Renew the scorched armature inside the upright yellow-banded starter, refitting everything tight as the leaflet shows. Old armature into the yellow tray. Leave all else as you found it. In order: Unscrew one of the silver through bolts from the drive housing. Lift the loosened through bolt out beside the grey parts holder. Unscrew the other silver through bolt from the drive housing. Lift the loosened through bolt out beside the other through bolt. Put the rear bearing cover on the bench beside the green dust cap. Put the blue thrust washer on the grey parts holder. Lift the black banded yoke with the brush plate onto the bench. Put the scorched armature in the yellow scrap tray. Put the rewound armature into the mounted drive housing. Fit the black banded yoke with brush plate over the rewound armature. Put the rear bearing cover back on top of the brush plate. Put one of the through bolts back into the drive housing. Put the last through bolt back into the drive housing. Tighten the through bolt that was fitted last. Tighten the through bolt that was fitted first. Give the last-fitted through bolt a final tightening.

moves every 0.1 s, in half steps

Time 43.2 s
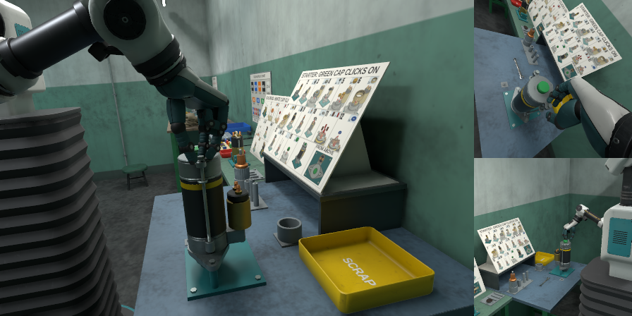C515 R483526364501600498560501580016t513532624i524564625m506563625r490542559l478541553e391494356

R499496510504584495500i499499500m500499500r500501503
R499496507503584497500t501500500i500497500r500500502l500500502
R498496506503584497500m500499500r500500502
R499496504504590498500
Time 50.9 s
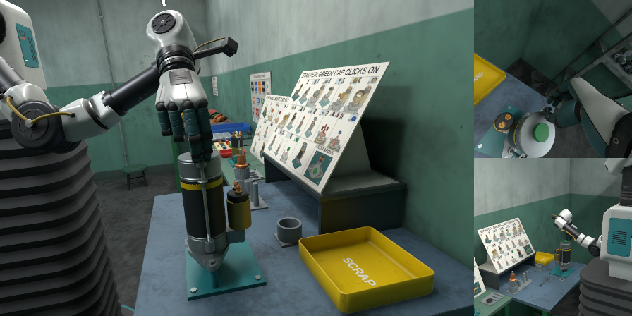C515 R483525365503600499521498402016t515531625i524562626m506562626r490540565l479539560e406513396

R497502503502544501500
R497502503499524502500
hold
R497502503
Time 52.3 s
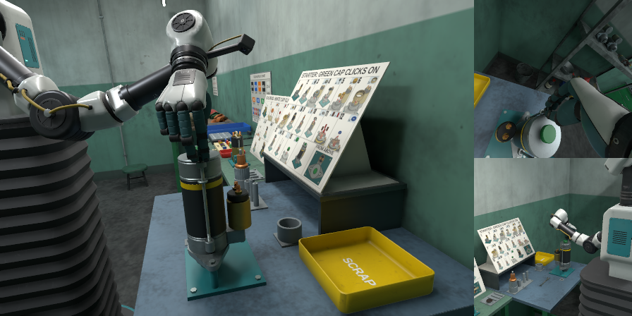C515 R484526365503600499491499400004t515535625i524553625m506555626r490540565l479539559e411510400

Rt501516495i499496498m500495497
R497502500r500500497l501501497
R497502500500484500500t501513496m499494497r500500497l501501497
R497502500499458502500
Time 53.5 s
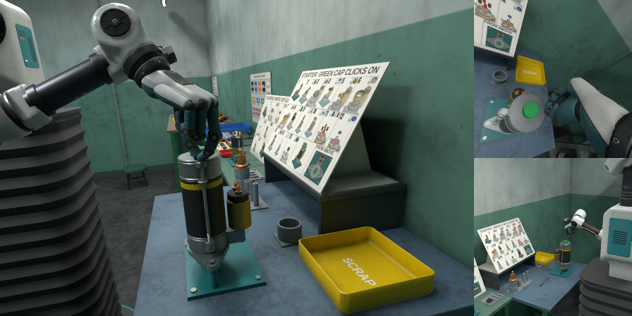C515 R483526365502600498597497476000t521540624i524552625m506553624r490542557l478541551e384507362

R497500497499396502500
R498500496499404502500
R498500496497410500500
R500500497497414500500
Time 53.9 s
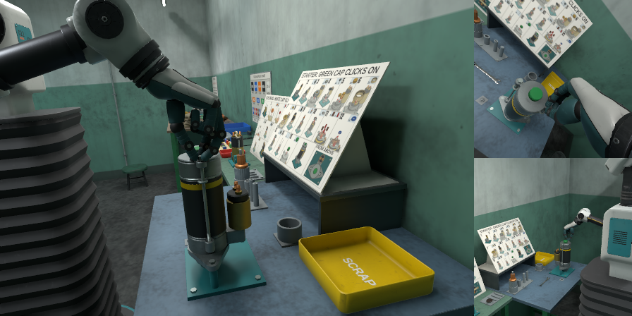C515 R483526365502600498590499544000t519540624i524552625m506555625r490542556l478542551e383494351

R501500496499416502500
R503500497499412502500
R501500498497406500500t498508497r500501499
R500500500497404500500
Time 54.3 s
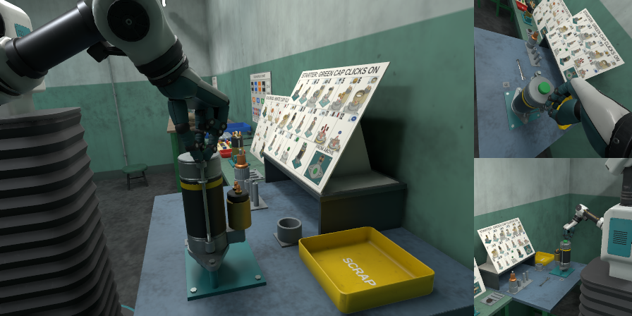C515 R483526364502600498548500588000t511541623i525554625m506555625r490543556l478542551e398494361

R500502503499416502500t505509497i498494498m500495498
R499500504499434502500
R496500505500464500500
hold
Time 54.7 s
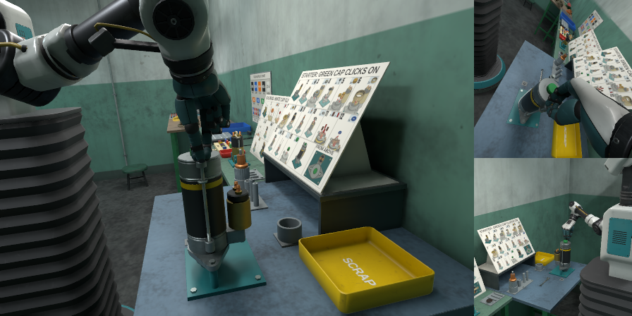C515 R484526364502600499505501600000t514540624i525555626m506554625r490543556l478542551e413487372

hold
R496498505t501509497i498495498m500497499
R496496505498504499500t501504499i499498499m500499499
R497496503498528499500t500499500i500501500m500501500
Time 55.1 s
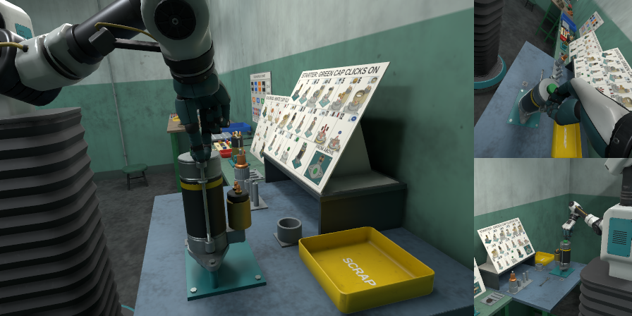C515 R483526364502600499505501600000t513540624i524555626m506554625r490543556l478542551e413488372

R496496502501554498500t500497500i500503500m500503500
R496496502503576497500t500495500i500505500m500504500
R496496502503588497500t501493500i500507500m500507500r500498504l500499503
R496496505503590497500i500507499m500507500
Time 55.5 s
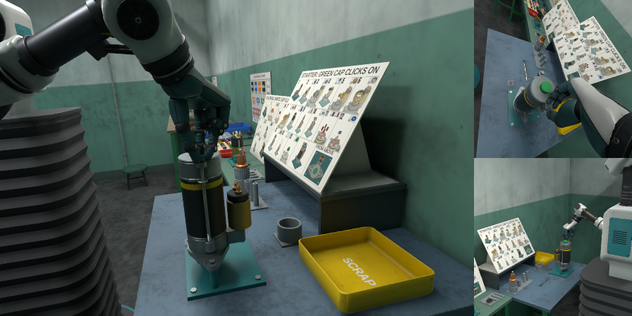C515 R483526364502600498553501585010t513535624i525561626m506559625r490542556l478541551e396494359

R498496506503586497500i499504499m500504500r500498507l501498506
R499496507504584495500t501499500i499501500l500500504
R499496507503584497500i499499501r500500504l500500503
R499496507504584498500i500498501r500500502l500500502
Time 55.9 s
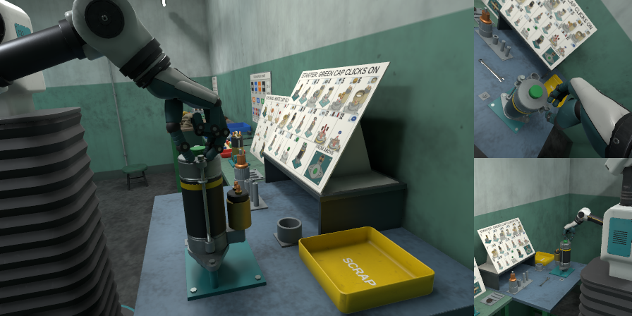C515 R483526364502600498592499538017t515532624i524564625m506563625r490540563l478540557e382494351

R500496506504590498500i500498500m501499500r500500502
R500498503503598497500r500500502
R500498503501600498500l501500501
R500498503503602500500
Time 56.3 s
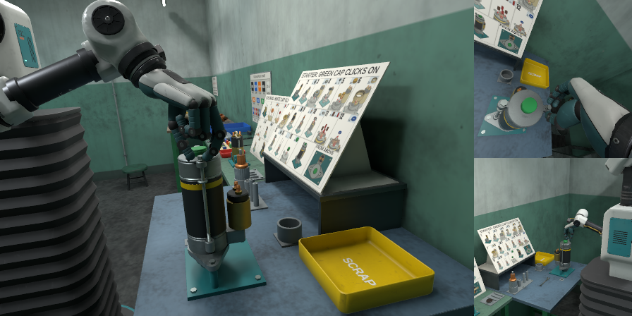C515 R483525365503600499596497471015t515532624i524562625m507562625r490540566l478540558e384508362

R500498506502602501500l500499501
R499498504502602501500l500499501
R499498504502600501500
R499498504502598501500
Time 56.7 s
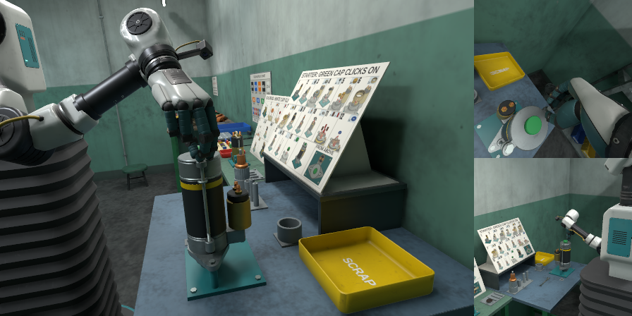C515 R483525365503600499551498414015t515532624i524562625m507562625r490541566l479539560e398516387

R498498506502590501500
R499498504502576501500
R499502504500554503500
R497502503499532502500
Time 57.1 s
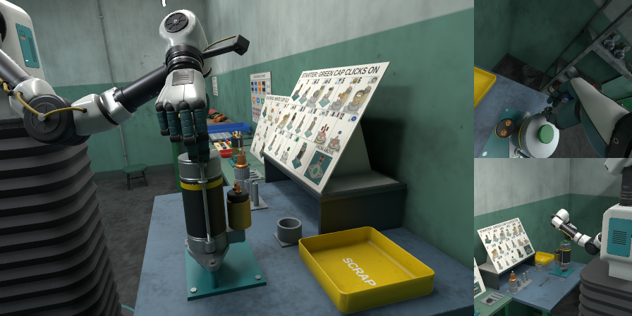C515 R484526365503600499502499400015t515532624i524562625m507562625r490541566l479539560e409511399

R496500502500514500500
Rt501499501
hold
hold
